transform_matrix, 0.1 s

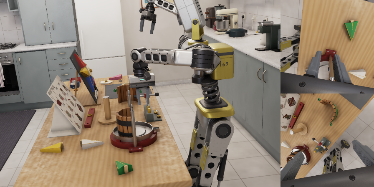R 253 -545 493, 25 15 -96, -62 -73 -28, 110. L 369 310 292, 0 0 -100, 100 0 0, 27. Base. Camera 467 1764 776, -6 -95 -29, -99 8 -8
right matrix: 0.740 -0.625 0.250 0.253 -0.667 -0.730 0.151 -0.545 0.088 -0.278 -0.956 0.493; gripper: 0.110
left matrix: 0.000 1.000 -0.002 0.369 1.000 0.000 0.000 0.310 0.000 -0.002 -1.000 0.292; gripper: 0.027
base: 0.000 0.000 0.000

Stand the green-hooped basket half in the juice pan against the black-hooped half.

right matrix: 0.674 -0.699 0.237 0.256 -0.738 -0.653 0.171 -0.580 0.036 -0.290 -0.956 0.435
left matrix: 0.000 1.000 -0.002 0.369 1.000 0.000 0.002 0.310 0.002 -0.002 -1.000 0.292
